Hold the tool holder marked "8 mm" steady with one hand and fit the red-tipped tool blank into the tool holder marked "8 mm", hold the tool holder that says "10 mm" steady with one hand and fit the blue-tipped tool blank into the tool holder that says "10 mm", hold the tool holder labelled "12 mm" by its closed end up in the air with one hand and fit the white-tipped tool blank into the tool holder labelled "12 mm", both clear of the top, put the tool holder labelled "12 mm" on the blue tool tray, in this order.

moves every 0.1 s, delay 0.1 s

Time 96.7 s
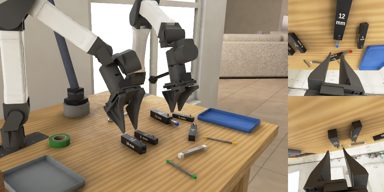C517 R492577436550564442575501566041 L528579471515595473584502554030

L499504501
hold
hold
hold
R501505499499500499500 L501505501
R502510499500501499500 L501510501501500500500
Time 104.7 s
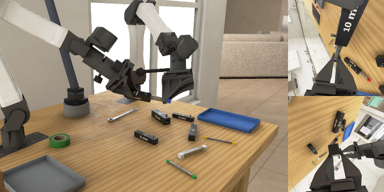C517 R495559470585552504534440572023 L516566456491559420520580557010

R519462502506504486500 L476498509500505505500
R523459496506507484500 L465500513502508508500
R525457494506508483500 L459501515503511510500
R527455492505509482500 L457502517504512512500
R527455492 L461503516
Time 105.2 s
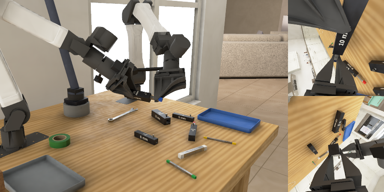C517 R495559470585552503534439572023 L510565459488560421521580557010

R526455493 L463503514
R523459497506506484500 L475500507502507507500
R519462502507504486500 L486497502500504503500
R518464504507503486500 L491497499499502501500
R517465505507502487500 L494496498498502501500
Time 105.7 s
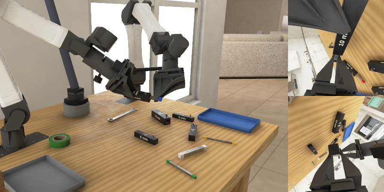C517 R495559470585553504534440572023 L510565459490560420520579557010

hold
R516465505507502487500 L494495498498502501500
hold
hold
L494496498498502501525
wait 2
L495496499
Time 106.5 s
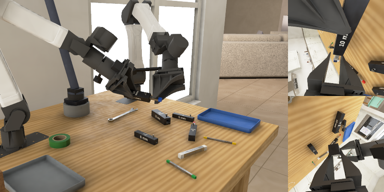C517 R495559471585553504533440573023 L510565459490559420520580557035

R517464506 L498495501499501500500
R517461507508501486500 L503493504499500500500
R519462504507503486500 L505493510500500498509
R521466499505505488500 L506494518501501494500
R523473491502508491500 L503498523503504489500
